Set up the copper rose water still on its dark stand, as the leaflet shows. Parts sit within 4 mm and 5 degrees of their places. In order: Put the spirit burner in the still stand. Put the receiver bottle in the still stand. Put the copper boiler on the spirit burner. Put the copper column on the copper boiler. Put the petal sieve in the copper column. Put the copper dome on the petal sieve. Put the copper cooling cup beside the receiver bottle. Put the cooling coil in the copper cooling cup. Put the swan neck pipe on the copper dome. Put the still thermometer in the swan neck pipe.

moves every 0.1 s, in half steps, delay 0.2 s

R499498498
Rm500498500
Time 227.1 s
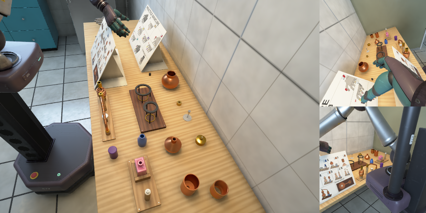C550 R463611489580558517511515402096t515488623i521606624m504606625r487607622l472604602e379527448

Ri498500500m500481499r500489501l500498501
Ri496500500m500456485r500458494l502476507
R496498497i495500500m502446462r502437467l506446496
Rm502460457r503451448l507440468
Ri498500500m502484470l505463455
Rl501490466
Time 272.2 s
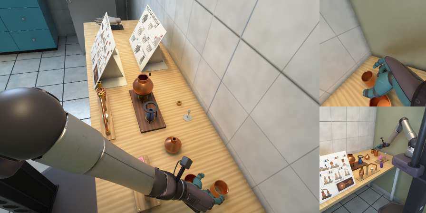C550 R556657293563559551563501422050t515502625i515591626m507544574r490540566l479539560e455556283

R502502495500502500500
hold
hold
hold
hold
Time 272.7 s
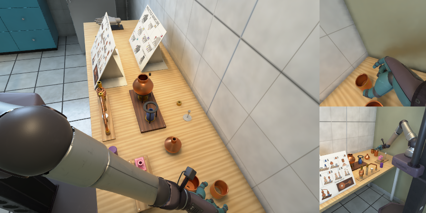C550 R558661288564559550561501421050t515502625i515591626m507544574r490540566l479539560e457561281

hold
R497498504
hold
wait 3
R512512514
R527524527
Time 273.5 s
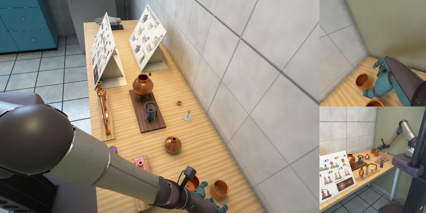C550 R558661289564559550561501421050t515502625i515591626m507544574r490540566l479539560e457561282

R538536537
R544540539
R537536535
R529528528
R519516515
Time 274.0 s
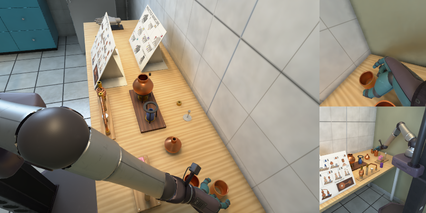C550 R564667294564559550561501421050t515502625i515591626m507544574r490540566l479539560e460567286

R509508509
hold
hold
R498498501499500498500
hold
hold
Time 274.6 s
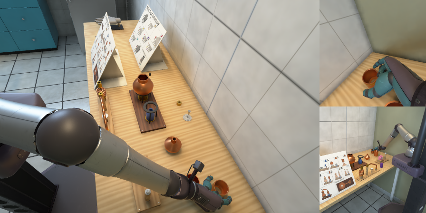C550 R568670297564559550561501421050t515502625i515591626m507544574r490540566l479539560e463572289

hold
Rt500503500i500497500
hold
Ri500497500
Rt500503500i500497500
Ri500497500
Ri500497500
Rt500503500i500496500
hold
Ri500496500
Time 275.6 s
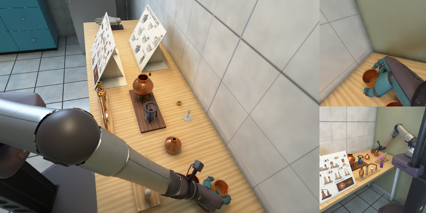C550 R568670297564559550561500421043t515507625i515585626m507544574r490540566l479539560e463572289

Rt500502500i500496500
Rt500502500i500496500
Rt500503500i500501500
Rt500503500
Rt500503500
Rt500504500
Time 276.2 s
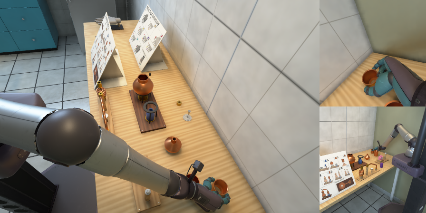C550 R568670297564559550561500421036t515511625i515581626m507544574r490540566l479539560e463572289

Rt500502500i500497500
Rt500508499i500490499m500500498r500500498l500501498
Rt500514498i501484498m500500497r500500497l500500497
R496486502t501516497i502484497m500500497r500500497
R494464505t501518497i502481497m500500497r500500497l501500497
R484434517m500500497r500500497
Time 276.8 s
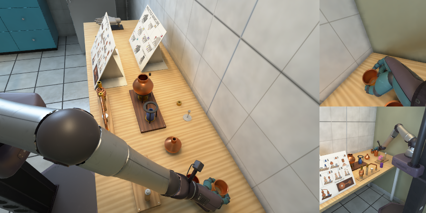C550 R568670297564559550561500421032t515515625i515579625m507544572r490540564l479539558e463572289

R470408535500498500500t501518497m500500497r500500497l501501498
R460390549500496500500m500500497r500500497l500500498
R453380559
R447380564500494500500m500500497r500501497l500500498
R443382570
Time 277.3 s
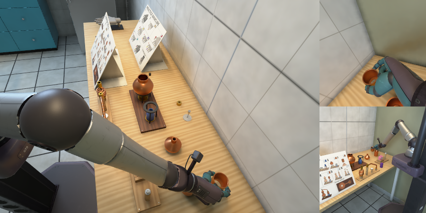C550 R564658301564558550562500421031t515515624i515579625m507544567r490540560l479540554e460559292

R438392578500494500500t502518497m500500497l500501498e442394558
R433402585500494500500
R425418593500494500500m500501498r499501499l500501499
R420432600500494500500
R414448605500494500500
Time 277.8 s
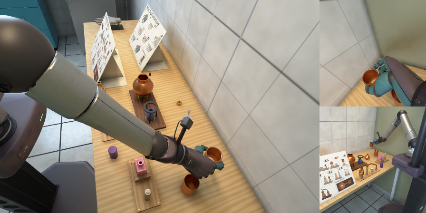C550 R553635316562559552564500423031t515515624i515579625m507544563r490541557l479540552e449537302

R413462608r500502499l500501499
R409474610500494500500
R410484611
R408492612500494500500
R408496612
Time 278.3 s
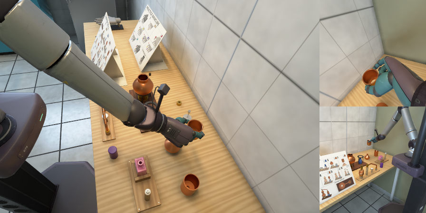C550 R536625336560559554567500426032t515515624i515579625m507545562r490543556l478542551e438524315

R408498612500494500500
R408498612
R407498610500494500500
R407498610
R407498610501496502500
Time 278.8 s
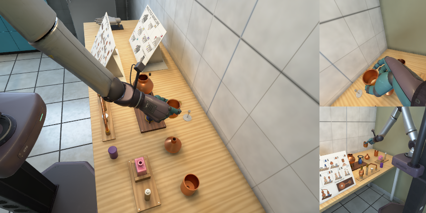C550 R518624359559559556569500428032t515515624i515579625m507545562r490544556l478542550e431520327

R408498612501496502500
R408500612500494500500
R408498612500494500500
R409500610
R412498606500496500500
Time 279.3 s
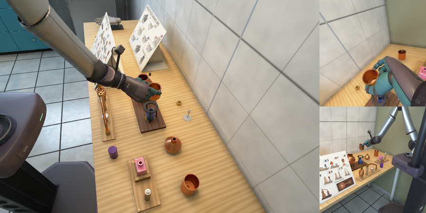C550 R500624382557559558571500430032t515515624i515579625m507545562r490544556l478542550e426519337

R421498593500496500500
R438498573
R457498548
R475498526
R487498511500498500500
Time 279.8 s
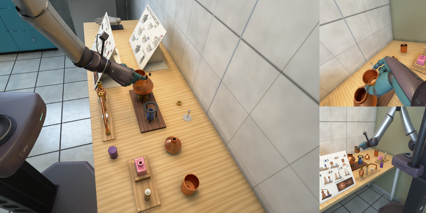C550 R484624402555559559573500432032t515515624i515579625m507545562r490544556l478542550e422520347

hold
hold
hold
hold
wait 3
R498498496
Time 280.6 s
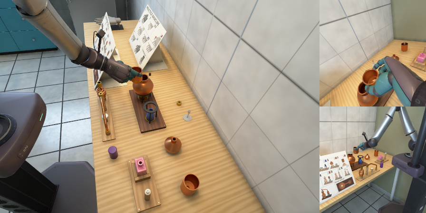C550 R481624405555559560574500433032t515515624i515579625m507545562r490544556l478542550e422521349

R497498495
hold
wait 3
R507500514
R517500530
R524502544
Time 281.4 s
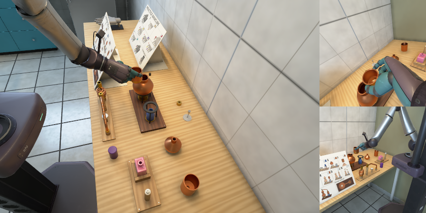C550 R481624405555559560574500433032t515515624i515579625m507545562r490544556l478542550e422521349

R528500548
R528504548503500501500
R527506545
R519514533
R511518522
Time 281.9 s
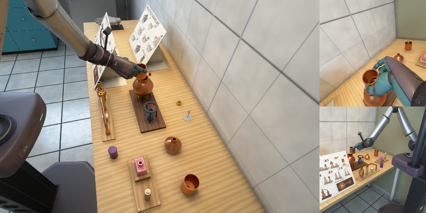C550 R486625414554559560574500433032t515515624i515579625m507545562r490544556l478542550e425524352

R503522510
R500522504
R498524501
R498522501
R497516499
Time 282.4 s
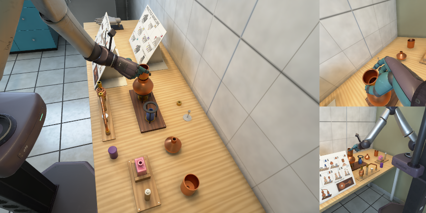C550 R488629418554559560574501433032t515515624i515579625m507545562r490544556l478542550e428528356

hold
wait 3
R498498496t501514498i501486498
R495496494t500505500i500495500
R485484483t500499500i500501500
R472472467t500497500i500503500
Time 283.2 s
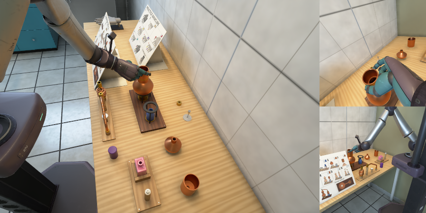C550 R488632418554559560574501433032t515515624i515579625m507545562r490544556l478542550e429530358

R456456443t500495500i500505500
R448454423500498500500t500490500i500510500m500499505r500498504l500498504
R468482409500496500500t500492500i500508500m500499506r500499503l500499503
R501520403500494500500i500504500m500500507r500498506l501498505
R545550411500494500500t500499500m500500506r500499503l501499503
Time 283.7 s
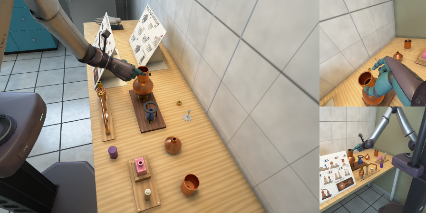C550 R483627411554559560574501433042t515509625i515585626m507544563r490543557l478541551e425524352

R577562426500492500500m500500505
R599564438500492500500m500500504r500500502l500500502
R608562444500492500500
R613562449500492500500r500500502l500500502
R616560451499492498500r500500502
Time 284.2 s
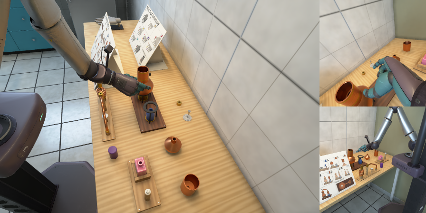C550 R491634395551558563577501436048t515504625i515590626m507544573r490541562l478539556e431526347

R618558455499492498500r500500502l501500502
R620556454499492498500
R620556454500492500500r500499501
R620556454500492500500
R615554457500492500500
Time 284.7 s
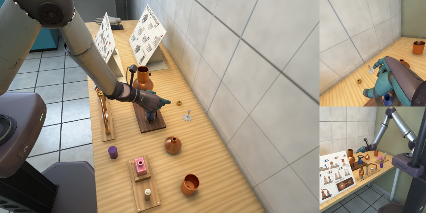C550 R514647387548558565580500441048t515504625i515590626m507544574r490541565l479539559e446537342

R608550460500492500500
R588540466
R567530473500496500500
R541516484
R521506492499498498500
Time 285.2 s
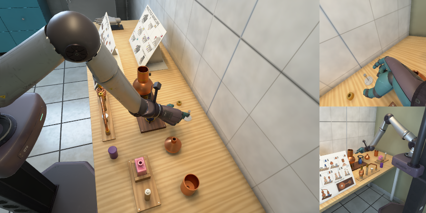C550 R536658379544559568584501445048t515504625i515590626m507544574r490540566l479539560e458551334

hold
hold
hold
R505506506t500505500i500495500
R510514515t500511500i500489500
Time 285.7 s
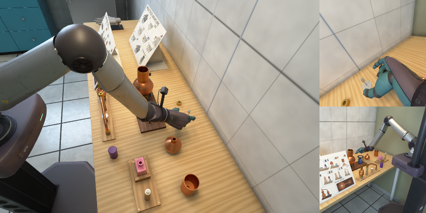C550 R542660377543559568584500446048t515504625i515590626m507544574r490540566l479539560e460555332

R514520524t500511500i500489500
R517522525t500510500i500489500
R518522527t500509500
R517522525t500508500i500494500
R517522525t500499499i500496499
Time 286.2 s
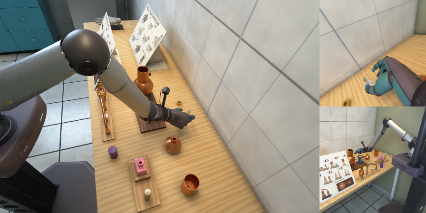C550 R544663381543559568584500446028t515517625i515575626m507544574r490540566l479539560e462558334

R517520525t500505499i501490498m500500499r500500499l500500499
R515520526t500502499i500496499m499500500r500501500l500499500
R512518525t501510499i501493499m500500498r500500498l500500499
R508514516t500500501i499504501m500500501r500500501l500500501
Rt500502500i500498500m500499500r500499500l500501500
